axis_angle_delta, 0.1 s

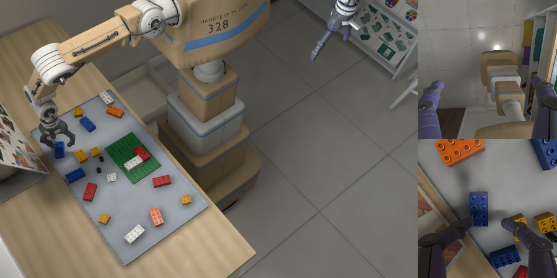R -81 -622 59, 0 1 -100, 51 86 1, 40, tips 0 -29 146, 0 28 146. L 384 142 496, 0 0 -100, 0 -100 0, 126, tips 0 75 146, 0 -74 147. Base. Camera 878 -799 1458, -39 38 -84, 62 78 6

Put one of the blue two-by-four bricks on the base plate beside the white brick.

right position: -1.4 -1.1 -1.0; rotation: -0.11 -0.15 0.98 2.8; gripper: 4.1; thumb: 0.0 0.0 0.0; index: 0.0 0.0 0.0
left position: 0.0 0.0 0.0
base: 0.0 0.0 0.0
